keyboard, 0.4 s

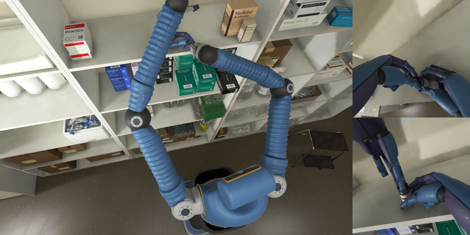R -24 699 782, -88 43 19, 15 -12 98, 29, tips 15 22 145, 24 66 142, 6 65 142, -9 36 58. L -26 649 786, 3 100 -5, 56 -6 -83, 25, tips 14 -22 145, 24 -62 142, 6 -62 142, -9 -36 57. Camera 2400, 1 89 45, 100 -2 0

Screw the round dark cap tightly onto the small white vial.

R> a1 f1 x15 L> a1 f2 x15
